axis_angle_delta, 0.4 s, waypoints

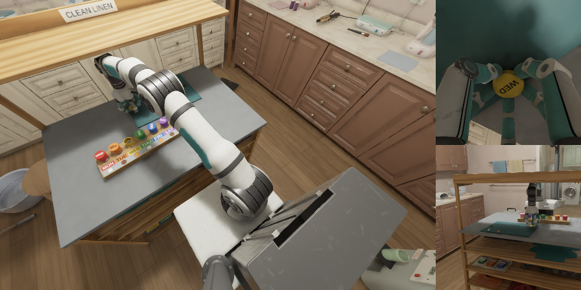R 781 158 37, 9 2 -100, 17 98 3, 36, tips 0 -26 146, 25 -8 146, 15 21 146, -15 21 146, -25 -8 146. Base. Camera 0 148 676, 43 -30 -85, -58 -82 0

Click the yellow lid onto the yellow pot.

position: -8.1 3.7 2.4; rotation: -0.08 -0.07 0.99 10.7; gripper: 2.1; thumb: 0.0 1.3 -0.5; index: -1.7 0.6 -0.8; middle: -1.0 -1.5 -0.9; ring: 1.0 -1.5 -0.8; little: 1.7 0.6 -0.8
